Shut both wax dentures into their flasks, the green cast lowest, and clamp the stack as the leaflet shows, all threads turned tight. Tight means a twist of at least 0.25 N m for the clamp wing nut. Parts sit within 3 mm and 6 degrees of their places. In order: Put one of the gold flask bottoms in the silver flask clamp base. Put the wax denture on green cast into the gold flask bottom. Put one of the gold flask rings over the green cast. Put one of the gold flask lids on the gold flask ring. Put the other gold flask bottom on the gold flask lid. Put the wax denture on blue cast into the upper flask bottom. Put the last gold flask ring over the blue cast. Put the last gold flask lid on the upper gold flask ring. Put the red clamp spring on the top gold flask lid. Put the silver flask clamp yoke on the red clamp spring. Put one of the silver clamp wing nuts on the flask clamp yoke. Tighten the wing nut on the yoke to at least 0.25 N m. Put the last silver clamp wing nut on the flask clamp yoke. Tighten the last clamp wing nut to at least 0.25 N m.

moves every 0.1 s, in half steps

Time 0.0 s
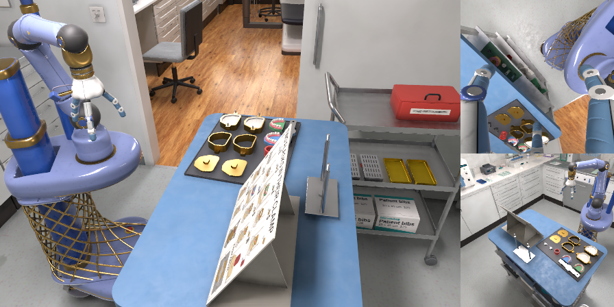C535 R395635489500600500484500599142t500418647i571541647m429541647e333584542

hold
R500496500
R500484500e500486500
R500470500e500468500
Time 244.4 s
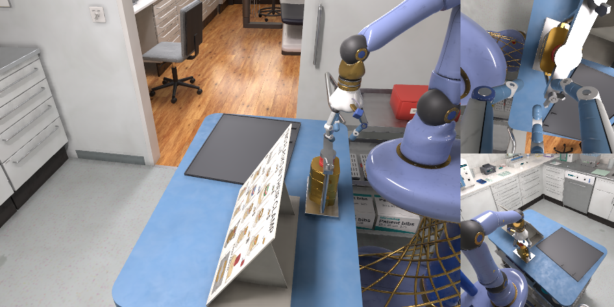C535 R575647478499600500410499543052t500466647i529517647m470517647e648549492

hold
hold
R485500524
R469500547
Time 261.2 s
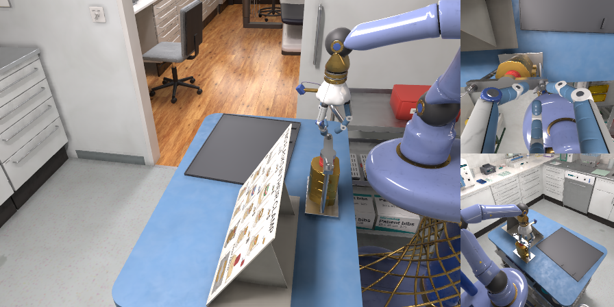C535 R566642480500600500571500570032t500476647i521513647m479511647e639560450

R500498500t500499500i501499500m499502500e474554420
R504480500500494500500t500493500i506503500m494504500e489534453
R511452502500486500500t500488500i511506500m489506500e509506489
R524438503498488499500t500484500i514508500m486508500e528492508
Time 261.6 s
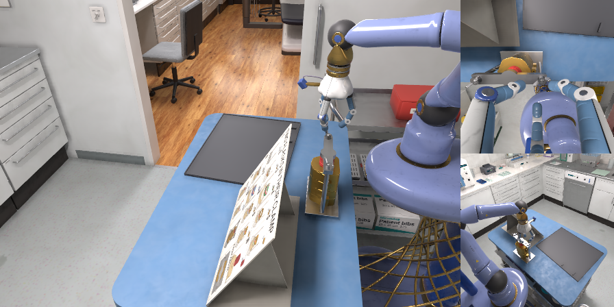C535 R567636480500600500567500575049t500467647i528516647m472516647e638567440

R536438506t500487500i512506500m488507500e536492506
R552448507e542502493
R565456509t500497500e537520471
R566468508e525532459
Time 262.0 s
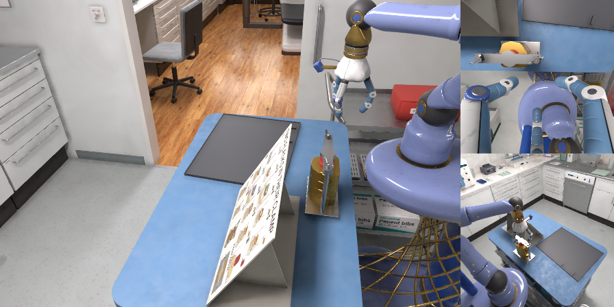C535 R579625481499600500566501575070t500457647i537521647m463521647e646568438

R560478506e523528467
R546486505e518518478
R535490505e509514485
R520496503e502510489
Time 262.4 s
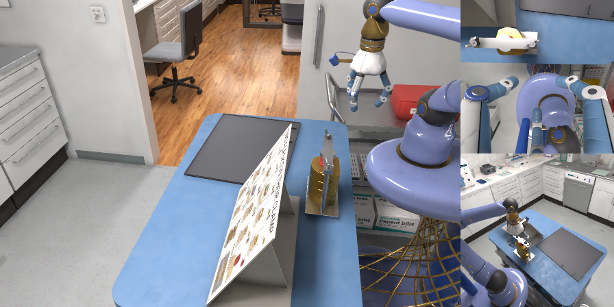C535 R587622482499600500566501575070t500457647i537521647m463521647e650573432

hold
hold
hold
hold
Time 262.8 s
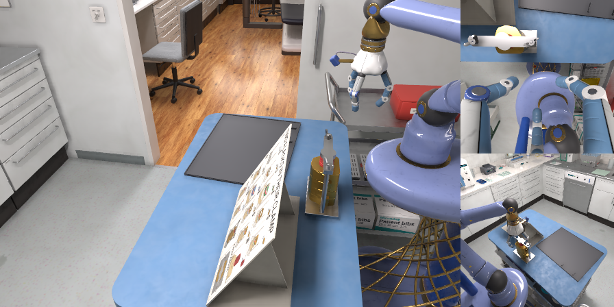C535 R588623482500600500566500575070t500457647i537521647m463521647e650573432

hold
hold
hold
hold
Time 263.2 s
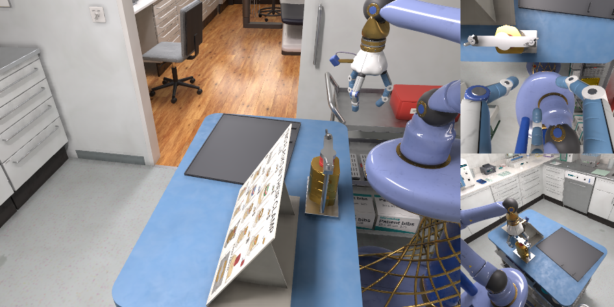C535 R588623482500600500566500575070t500457647i537521647m463521647e650573432

hold
hold
hold
hold
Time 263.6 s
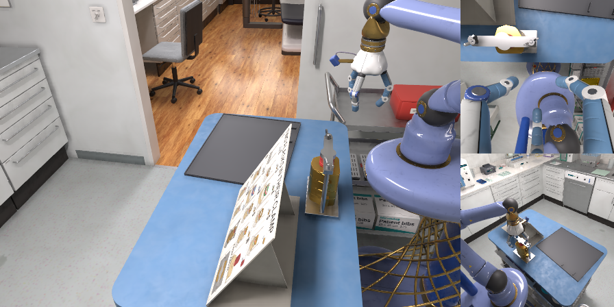C535 R588623482500600500566500575070t500457647i537521647m463521647e650573432

done
